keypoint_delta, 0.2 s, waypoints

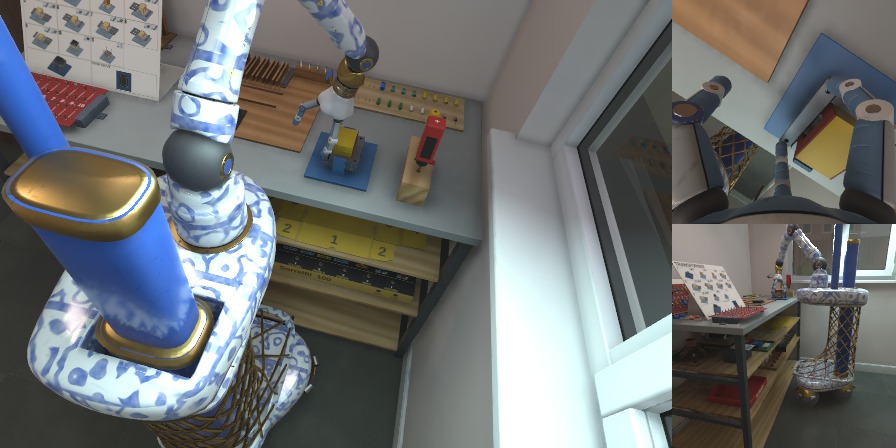R 33 687 852, -28 96 8, 93 29 -23, 115, tips 0 -71 147, 56 28 148, -56 28 148. Base. Camera 1628, 8 78 62, 99 -10 0

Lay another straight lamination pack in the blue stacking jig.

R500501500515504496487495503t500500500i482496501m518496501 B500500500
